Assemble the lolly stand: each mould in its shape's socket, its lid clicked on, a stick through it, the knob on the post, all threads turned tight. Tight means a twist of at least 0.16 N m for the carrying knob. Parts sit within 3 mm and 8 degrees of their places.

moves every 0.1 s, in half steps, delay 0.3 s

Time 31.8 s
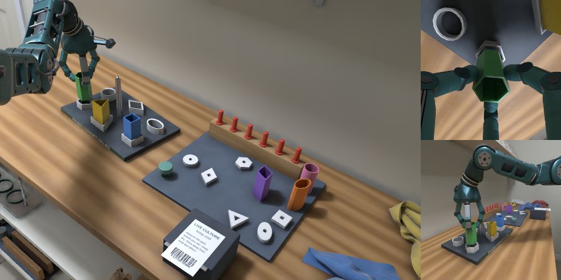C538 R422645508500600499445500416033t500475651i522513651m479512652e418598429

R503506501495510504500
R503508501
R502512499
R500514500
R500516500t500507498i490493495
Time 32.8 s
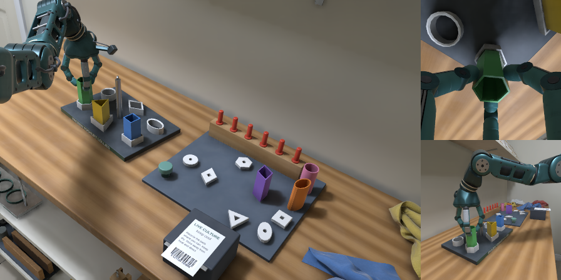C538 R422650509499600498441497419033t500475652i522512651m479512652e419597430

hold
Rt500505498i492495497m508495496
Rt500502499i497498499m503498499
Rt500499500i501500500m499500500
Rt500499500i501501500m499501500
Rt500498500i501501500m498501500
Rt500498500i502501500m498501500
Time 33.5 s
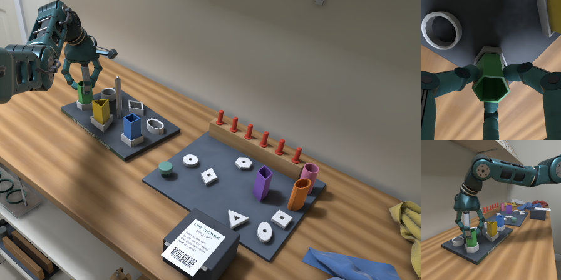C538 R422653509499600498441497419033t500475652i522513651m479512652e419597430

Rt500496500i503502500m497502500
hold
hold
R500500500t500498500m498501500
R500496500i501501500
R500474500i501501501
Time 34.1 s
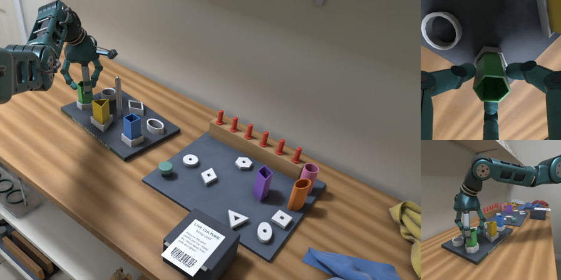C538 R422653509499600498441497419042t500470652i526515652m475515652e419597430

R504450498500502500500m499501501
R521436493501510502500
R546430484500520504500
R573426472501532508500
R593426464502542510500
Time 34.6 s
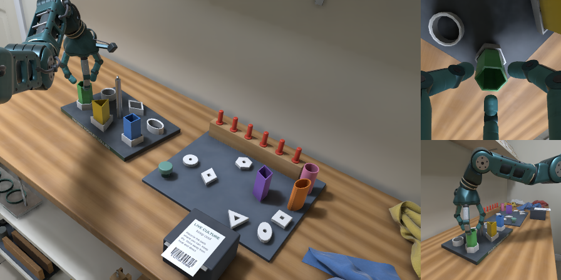C538 R423646509499600498440497420047t500468652i528516653m472516652e419597430

R605440452503548512500
R610458441505550511500
R612480431505552511500
R612496427504552509500
R613506424506554508500
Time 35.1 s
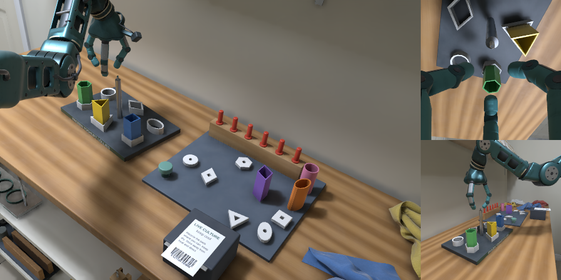C538 R444628499490599503417494445047t500468652i528516653m472516653e429599429

R611510425508554508500
R614516431508556508500
R615520434510556507500
R617522438511556504500
R616522441511558504500
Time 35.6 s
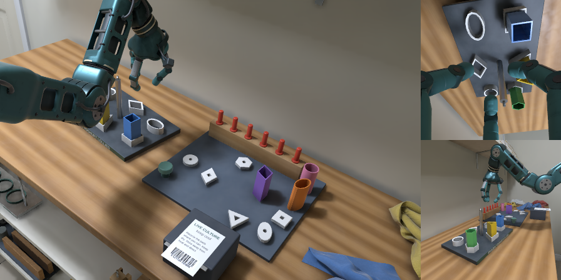C538 R473627480487598517401488489047t500468652i528516653m472516653e446609420

R615520439512558501500
R614518435511558500500
R610514432513556499500
R609512430512556497500
R609510430512556497500
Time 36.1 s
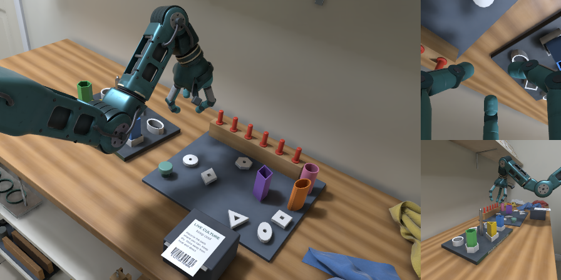C538 R504633463496594532410483539047t500468652i528516653m472516653e460614409

R609510430509554496500
R609512430508552494500
R608514433508550494500
R611514434508546494500
R612512436508544492500
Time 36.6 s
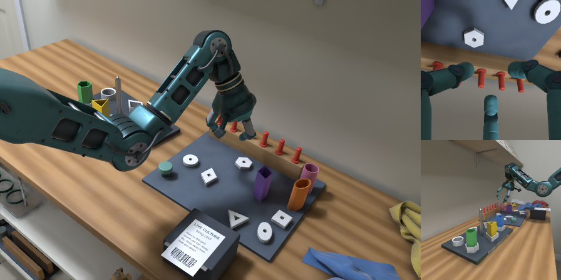C538 R534636445517590539439478576047t500468652i528516653m472516653e471615398

R608514438506542493500
R603512440504538494500
R587510449504530494500
R568508461502522495500
R537504480501512497500
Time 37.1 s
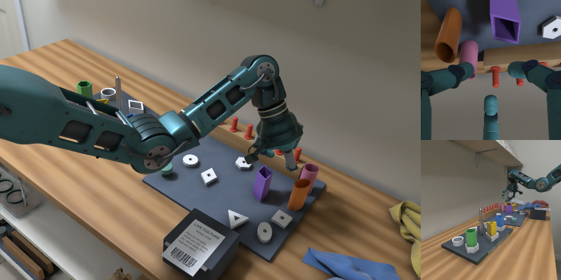C538 R563640427537587534473475593047t500468652i528516653m472516653e483609391

hold
hold
R498500501
R500502500
R503516501499500498500
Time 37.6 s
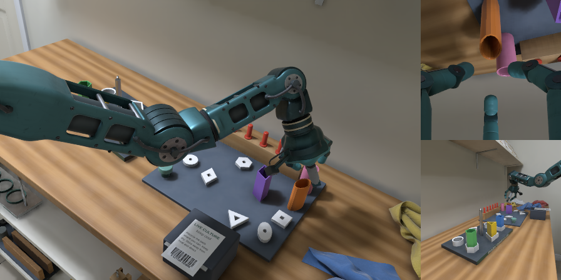C538 R575641419543585530486474595047t500468652i528516653m472516653e491602389

R503530503499502498500
R499540503
R498538501
R498532501
R500520500
